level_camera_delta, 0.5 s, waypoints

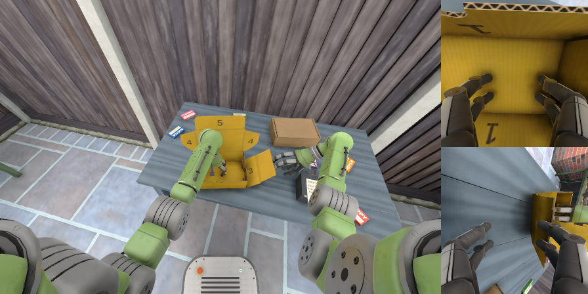R 286 694 418, -71 70 -2, -70 -71 -2, 77, tips 18 -47 147, 18 47 147, -18 47 147, -18 -47 147. L -39 748 426, 0 100 1, -100 0 -3, 75, tips 18 46 147, 18 -45 146, -18 -46 147, -18 46 146. Base. Head 0 52. Camera 1545, 0 79 62, 100 0 0

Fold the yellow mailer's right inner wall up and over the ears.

R434474491500500500501t500500500i500500500m500500500r500500500 L499517495499500501511i500489501m500500500r500498501 B500500500
